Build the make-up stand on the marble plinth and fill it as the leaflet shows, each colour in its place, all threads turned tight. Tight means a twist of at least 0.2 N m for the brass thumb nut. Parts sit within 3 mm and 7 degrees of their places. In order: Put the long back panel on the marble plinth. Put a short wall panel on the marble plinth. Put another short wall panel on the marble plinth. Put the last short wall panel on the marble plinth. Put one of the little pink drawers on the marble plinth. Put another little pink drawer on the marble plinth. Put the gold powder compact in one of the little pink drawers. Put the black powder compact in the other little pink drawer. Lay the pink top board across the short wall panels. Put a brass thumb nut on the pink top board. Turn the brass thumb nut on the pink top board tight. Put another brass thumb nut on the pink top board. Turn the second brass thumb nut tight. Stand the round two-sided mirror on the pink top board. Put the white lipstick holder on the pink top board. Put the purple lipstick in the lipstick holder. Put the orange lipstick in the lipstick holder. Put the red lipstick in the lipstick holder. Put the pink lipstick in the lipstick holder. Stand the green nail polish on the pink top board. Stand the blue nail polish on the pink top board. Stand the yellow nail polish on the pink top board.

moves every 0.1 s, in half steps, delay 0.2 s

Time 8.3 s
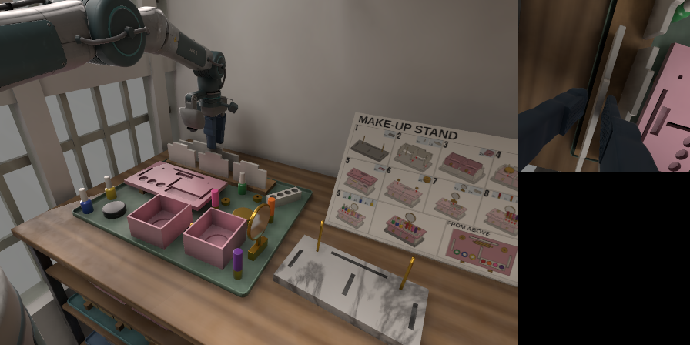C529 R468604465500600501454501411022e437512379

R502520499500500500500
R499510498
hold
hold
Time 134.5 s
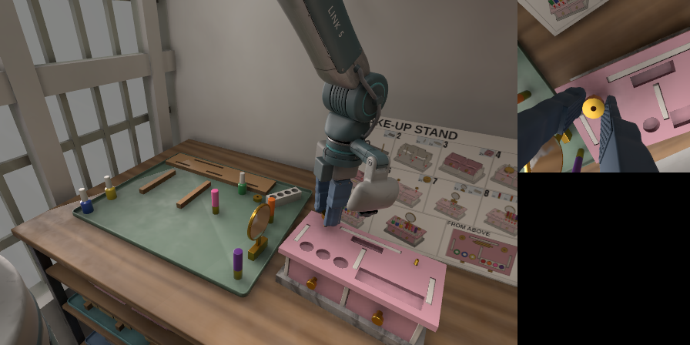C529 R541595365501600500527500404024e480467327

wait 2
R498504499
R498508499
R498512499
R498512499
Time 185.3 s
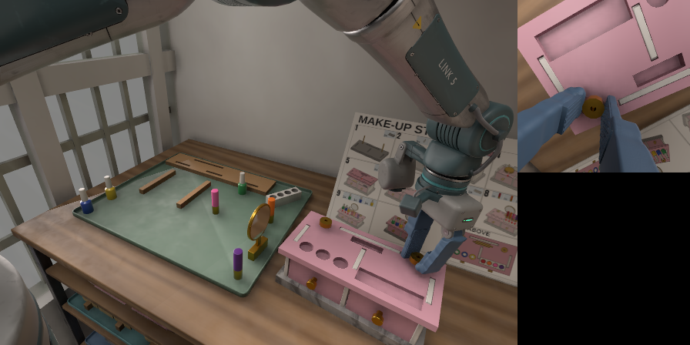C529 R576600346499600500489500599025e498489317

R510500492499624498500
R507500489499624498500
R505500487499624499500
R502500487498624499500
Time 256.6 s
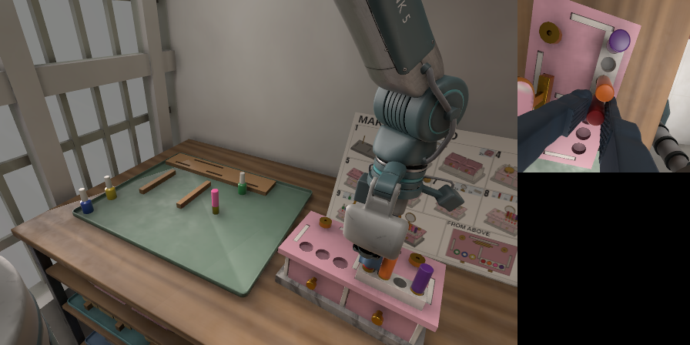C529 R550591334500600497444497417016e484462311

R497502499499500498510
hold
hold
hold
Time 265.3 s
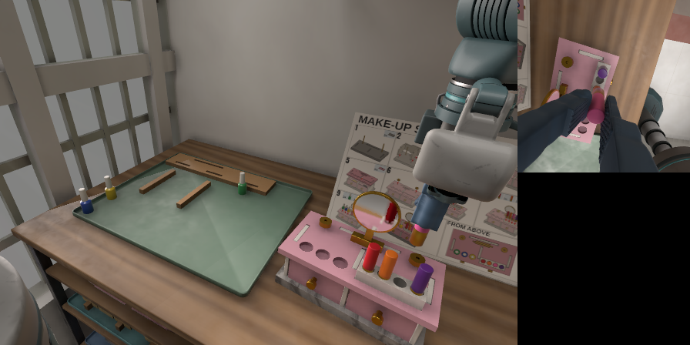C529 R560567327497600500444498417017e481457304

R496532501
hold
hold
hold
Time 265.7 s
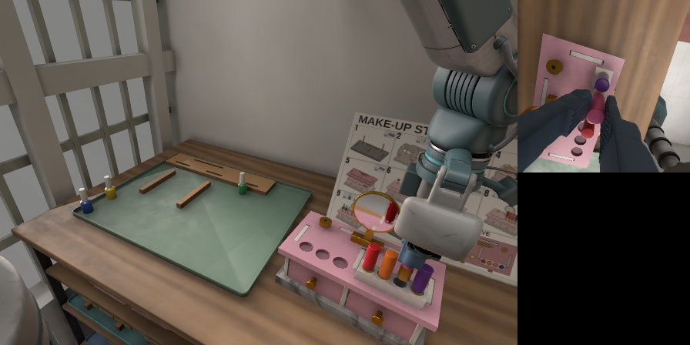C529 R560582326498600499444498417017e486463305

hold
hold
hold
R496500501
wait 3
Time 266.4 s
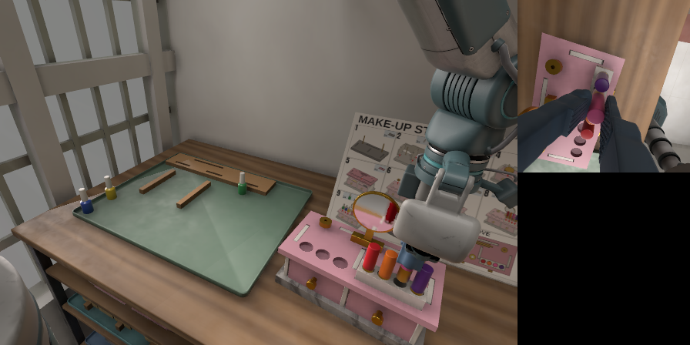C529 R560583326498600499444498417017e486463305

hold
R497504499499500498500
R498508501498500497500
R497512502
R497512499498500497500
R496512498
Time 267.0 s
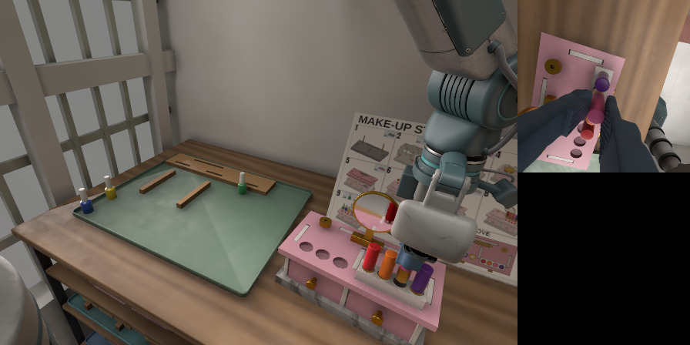C529 R560583327499600499444498417017e486463306

R497512499
R497514499
R497514499
R497512499
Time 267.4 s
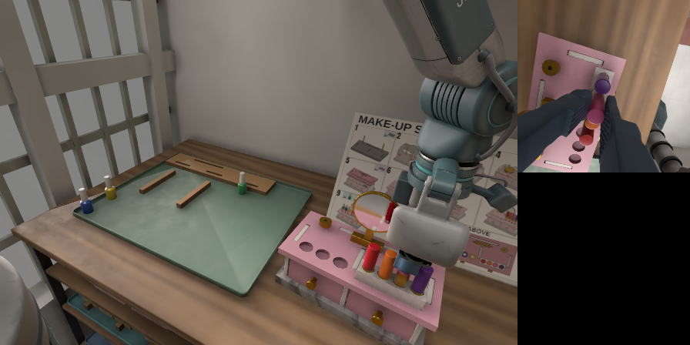C529 R560586327500600498444498417017e487464306

R497512499
R497512499
R497512499
R497512499
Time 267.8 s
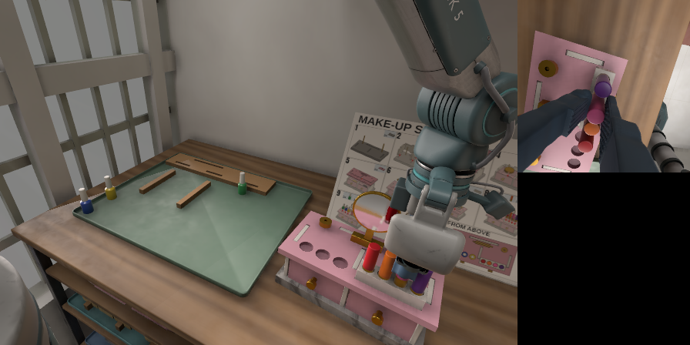C529 R560589327500600498444498417017e488465307

R497512499
R497508499
hold
hold
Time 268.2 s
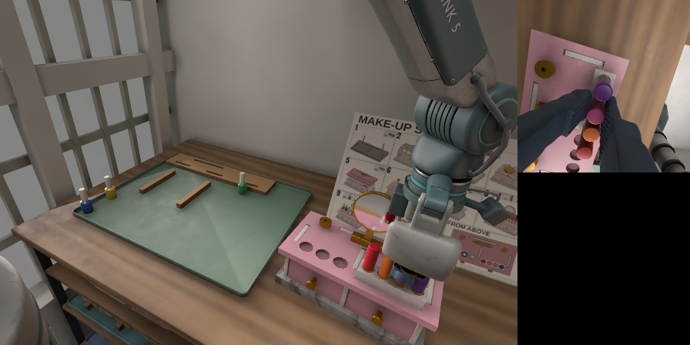C529 R560591327500600498444498417017e489467307

R497502499500500500510
hold
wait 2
R497498499
R496490498
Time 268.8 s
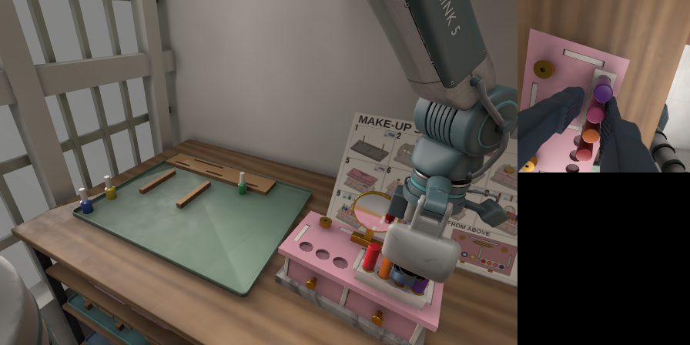C529 R560591327500600498444498417027e489467307

R493476497
R486456500
R471442507500500500497
R442442522
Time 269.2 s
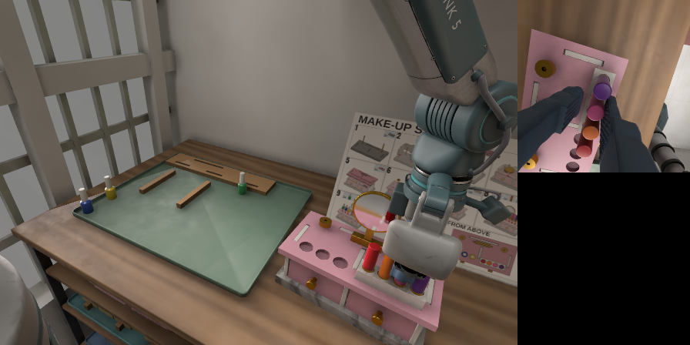C529 R559589327500600498444498417027e488465307

R415456535
R395474551500502500500
R385490562
R384500571
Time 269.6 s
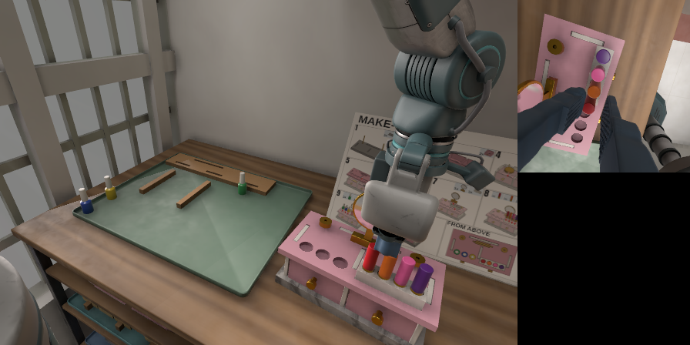C529 R549579331501600498444498417024e478455307

R390506577501500502500
R397510587
R404514594
R413514603
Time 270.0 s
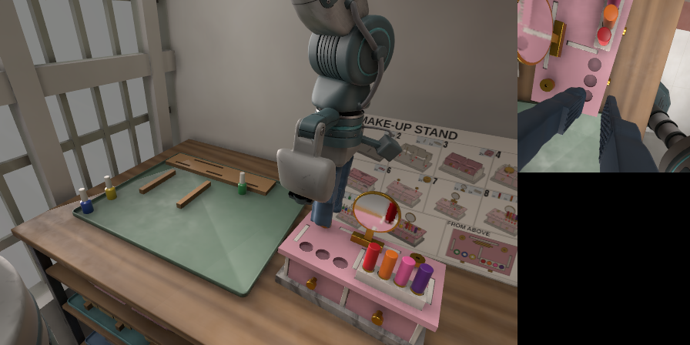C529 R527577345501600498443499418024e466447313

R421516607504500502500
R431518615
R437520618
R445522622
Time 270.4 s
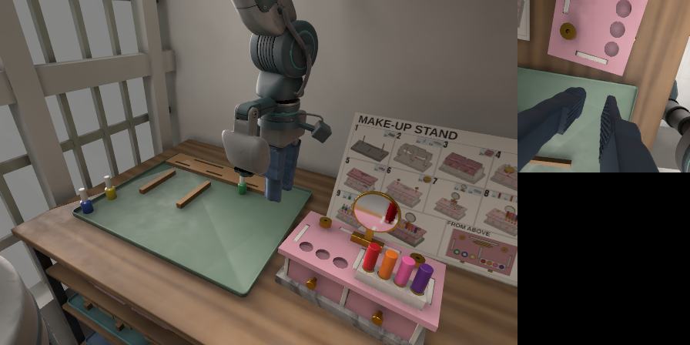C529 R510580365501600498443499418024e458447324

R452524625503502501500
R460526626
R467530628
R474536628
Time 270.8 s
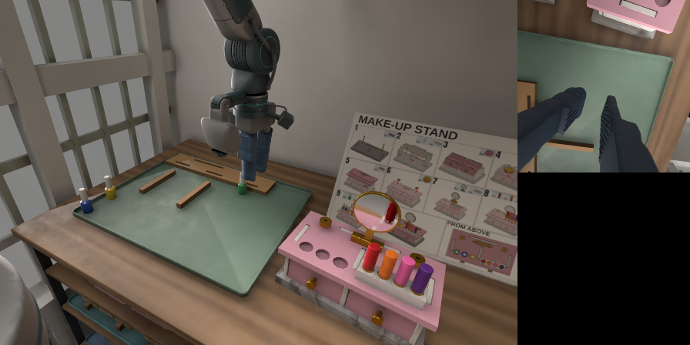C529 R499584389501600498443499418024e454453337

R481546623
R487558611
R491562592
R495556562
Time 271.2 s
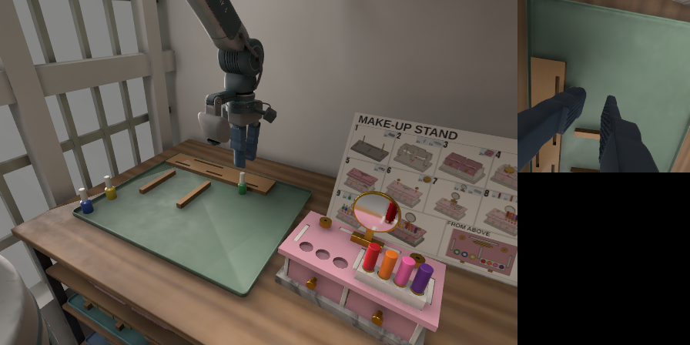C529 R493591415500600498442499418024e453467353

R498540536
R502522513
hold
R500502497503500500500
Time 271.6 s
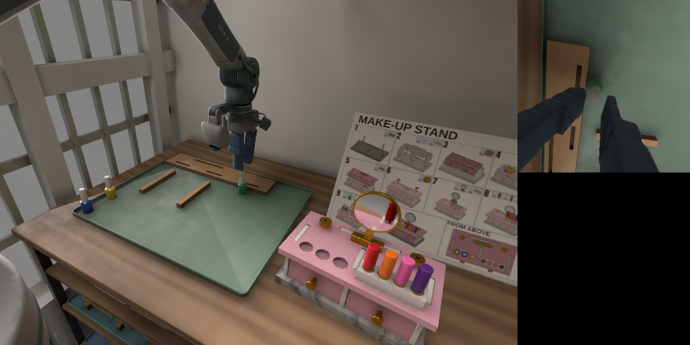C529 R492601429500600498442499418024e454481362

R500500497
hold
hold
hold
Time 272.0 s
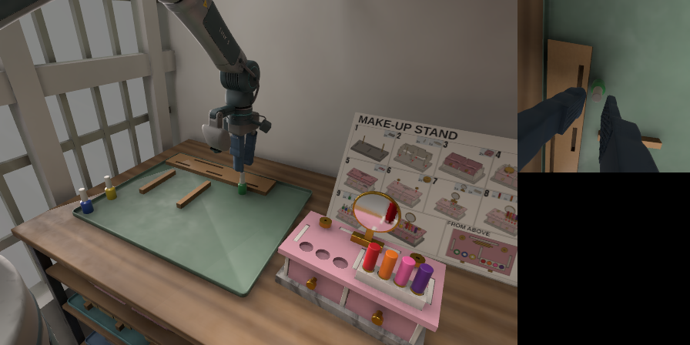C529 R492602429500600500442500418024e454481362

hold
R500502497
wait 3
R500504497
R502512499
R502524499
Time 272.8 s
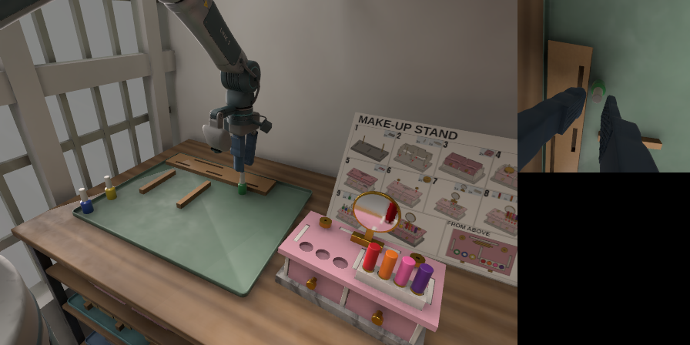C529 R492602429500600500442500418024e454481362

R500534500
R500540500
R500540500
R500532500
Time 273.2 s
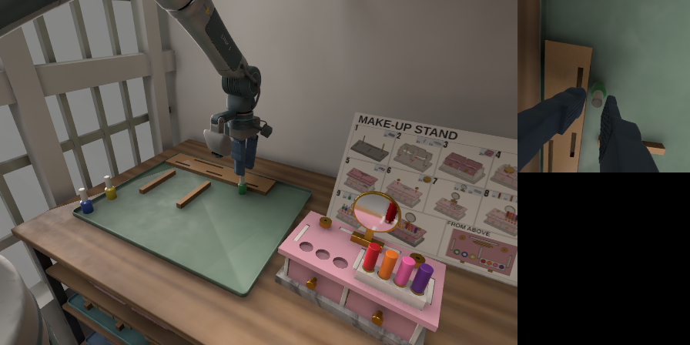C529 R493607429500600500442500418024e455484363

R500520500
R500508500
hold
hold
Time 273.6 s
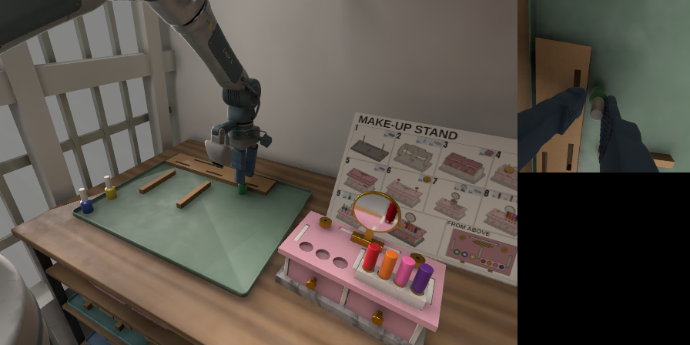C529 R493613429500600500442500418024e456488365

R499502498500500500476
hold
hold
hold
hold
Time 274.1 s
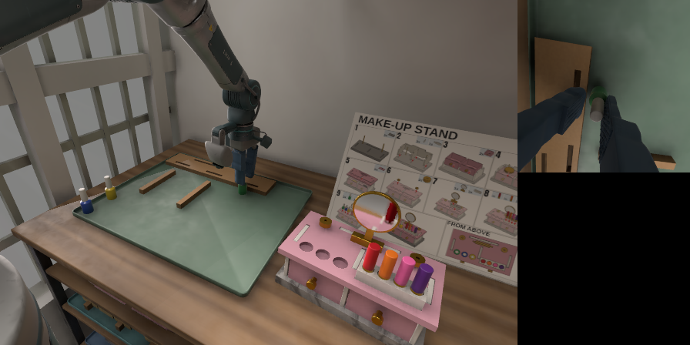C529 R493613430500600500442500418024e456489365

hold
hold
hold
hold
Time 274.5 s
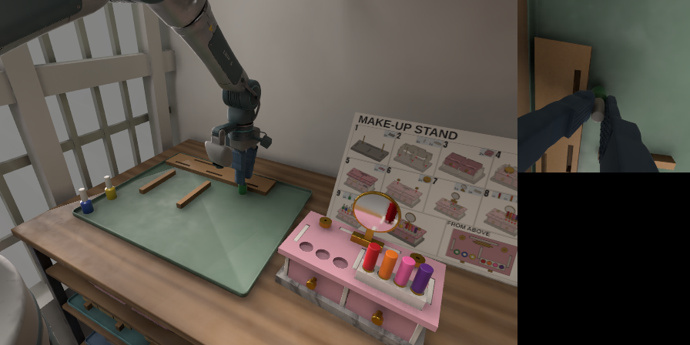C529 R493613430500600500442500418013e456489365

hold
R500490497
R501474494
R504446485
R511424470
R524412444
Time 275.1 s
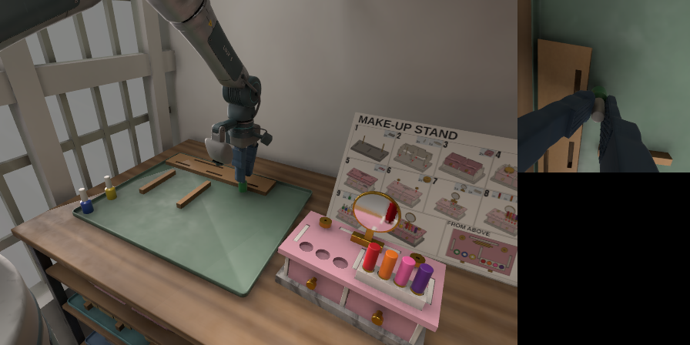C529 R493610429500600500442500418013e456487365

R535416417498500501500
R543432394
R550448383496498501500
R554464375
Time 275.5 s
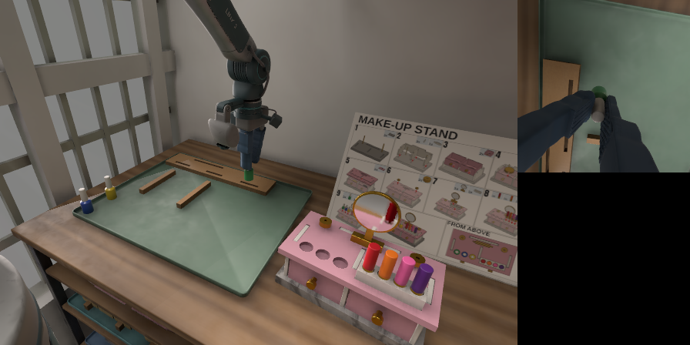C529 R498593417500600500442500418013e456472355

R555472372
R555480371
R555484371497500499500
R555490371
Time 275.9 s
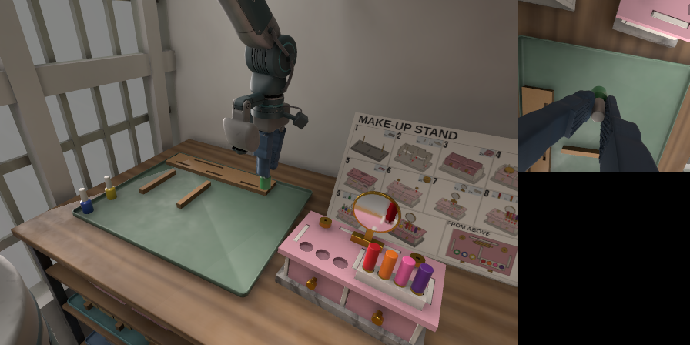C529 R509585392500600499443499418013e460460341

R555496371496500501500
R552508378
R547518388497498499500
R535524416
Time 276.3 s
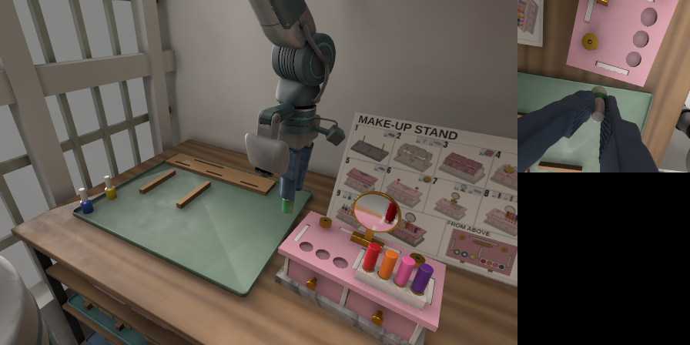C529 R520583366499600498443498418013e465454327

R522522447
R509516474496500498500
hold
hold
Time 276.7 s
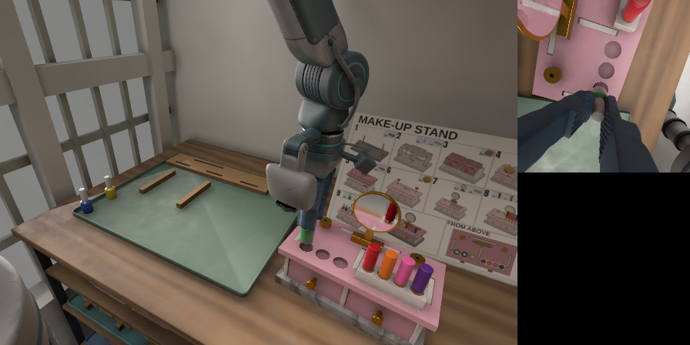C529 R527588351499600498444498417013e471454320

hold
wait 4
R496500501
hold
hold
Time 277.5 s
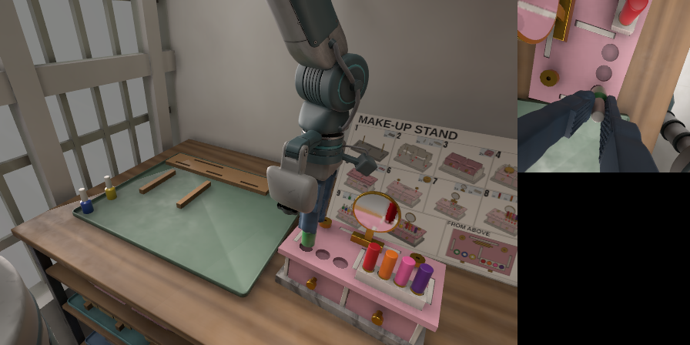C529 R527588351500600497444497417013e471454320

hold
R499502498
R500506500498500501500
R498510501
R498512501498500501500
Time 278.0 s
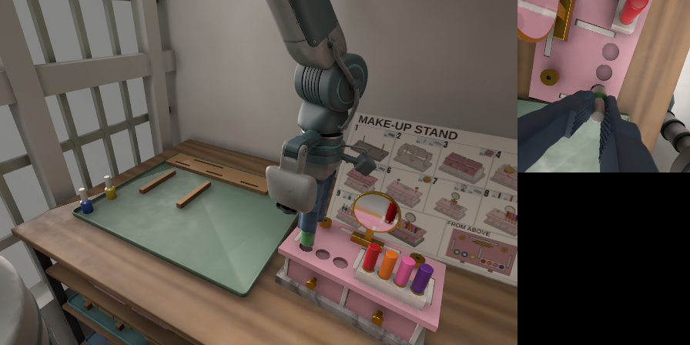C529 R527588351500600497444497417013e471454320

R497512499498500501500
R497512499
R497514499
R497514499
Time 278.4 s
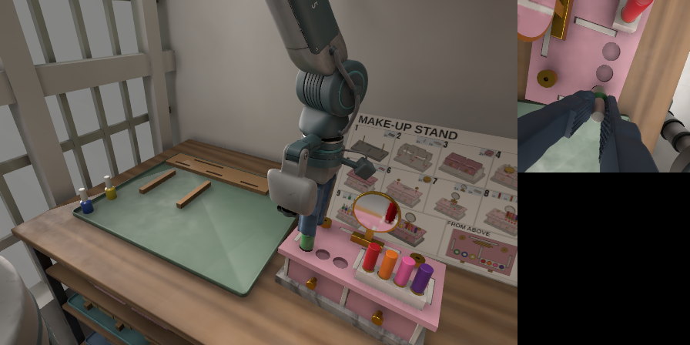C529 R527590351498600495444495417013e472456321

R497512499
hold
hold
R499502498500500500510
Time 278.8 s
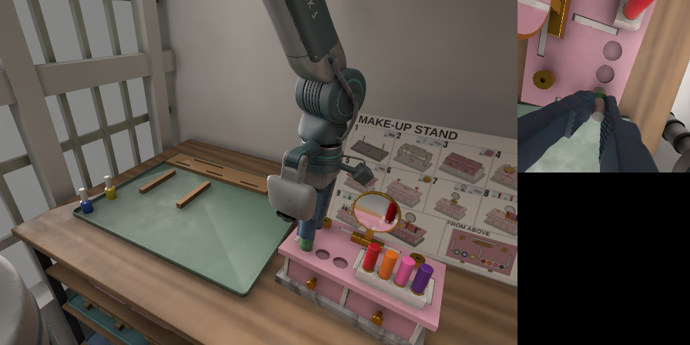C529 R527593351499600495444495417013e473457322

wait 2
R497500499
hold
R496492498
R496484498
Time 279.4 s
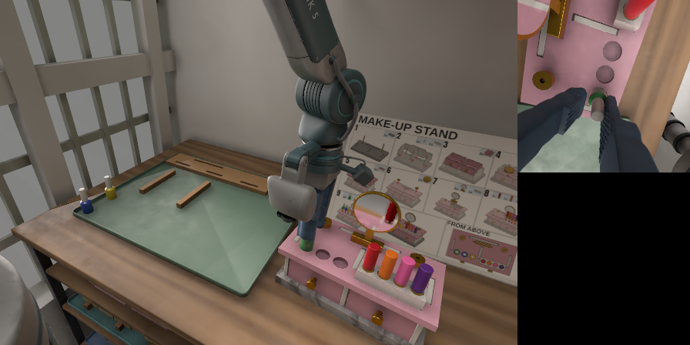C529 R527593351498600495444495417023e473457322

R490466499
R481450503
R454446514
R423456525
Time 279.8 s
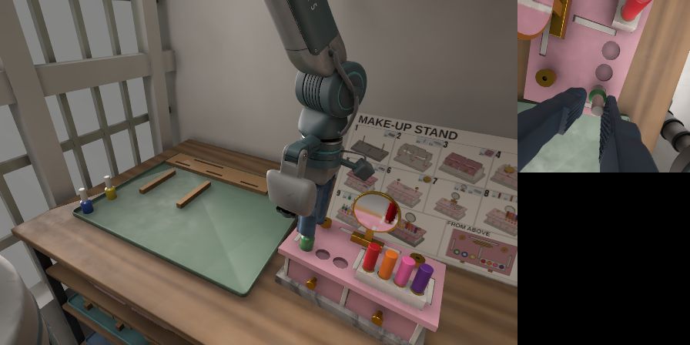C529 R526589351498600495444495417023e472455321

R395474537
R380488544501500502500
R374498546
R371502545503502501500
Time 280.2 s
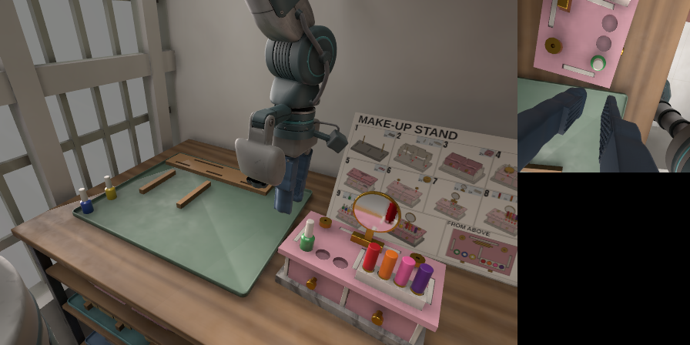C529 R513580356499600495444495417023e460447320

R371502545
R372502546
R373504548
R372506546504500502500
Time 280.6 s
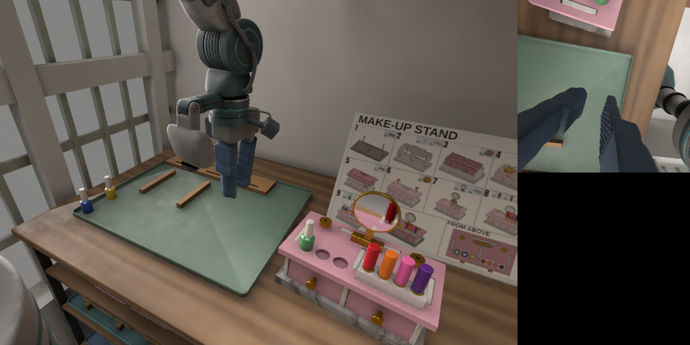C529 R491580364500600496443496418023e447442324

R372506546
R373506545
R373508545
R372510546
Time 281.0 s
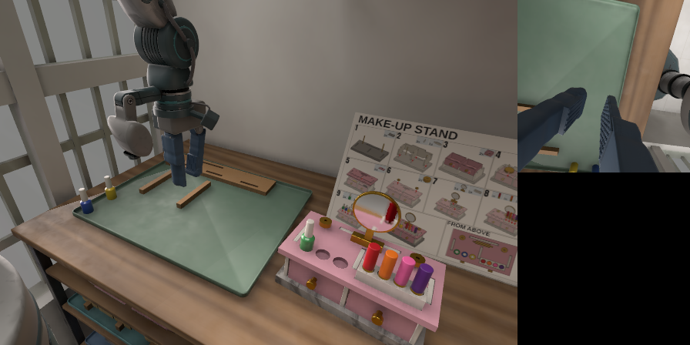C529 R462580375500600497443498418023e435439328

R372512546503500501500
R373516548
R375520547
R375524547502502503500
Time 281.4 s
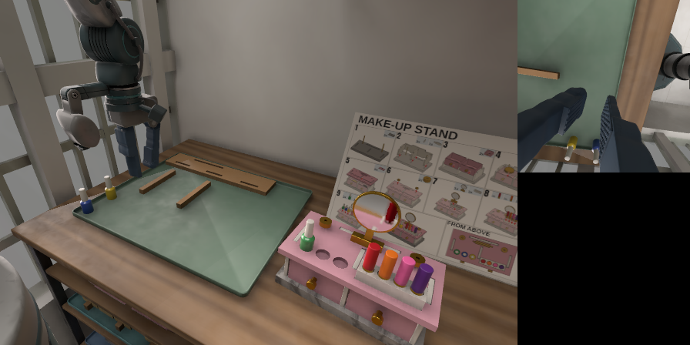C529 R437582385501600498443498418023e423440333

R377532543
R381542543
R394558540504500502500
R409570534
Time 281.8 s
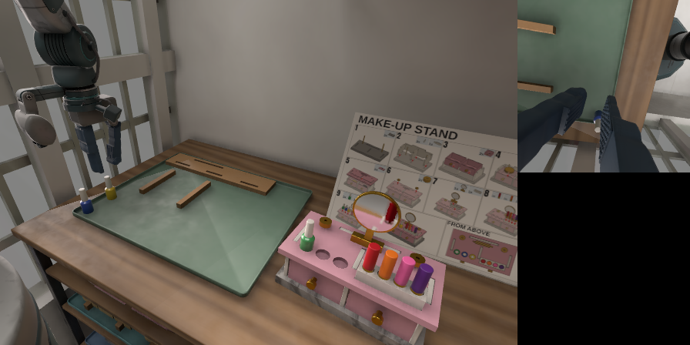C529 R412586394501600498442499418023e411444341

R437566522
R465554512
R486532505
hold
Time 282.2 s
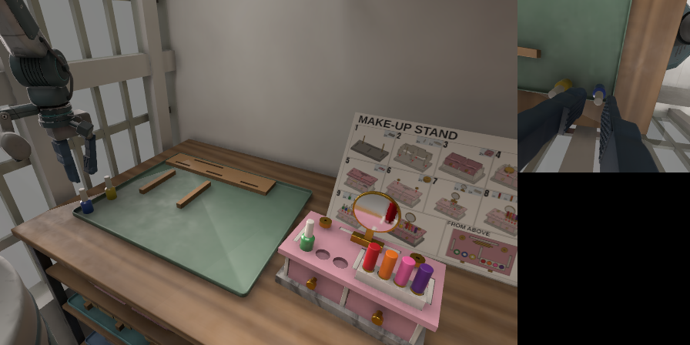C529 R394598401501600499442500418023e400453352

hold
hold
hold
hold
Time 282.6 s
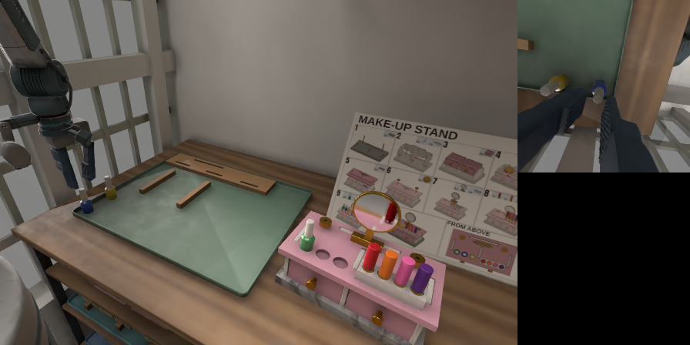C529 R392602402500600500442500418023e399456354

hold
R502502496
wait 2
R502500499
hold
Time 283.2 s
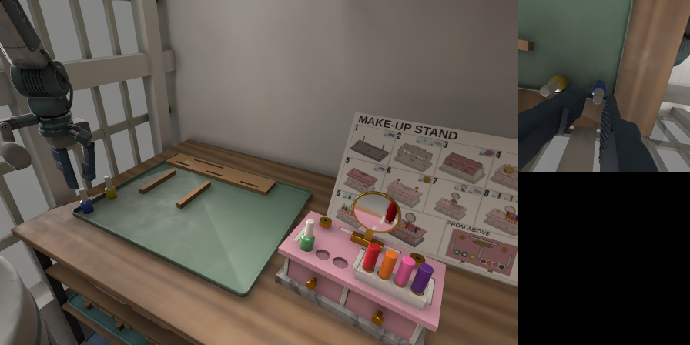C529 R392603402500600500442500418023e399456354

hold
R500508497
R499518496
R500534497
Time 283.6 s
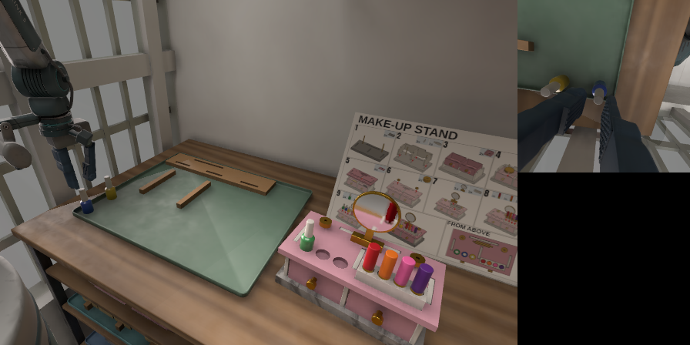C529 R392602402500600500442500418023e399456354

R500546497
R502544499
R502534499
R502518499
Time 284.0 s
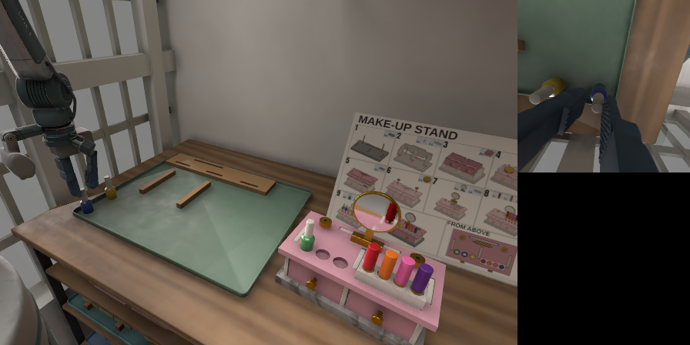C529 R392610402500600500442500418023e398460358

hold
hold
R499500498500500500477
hold
hold
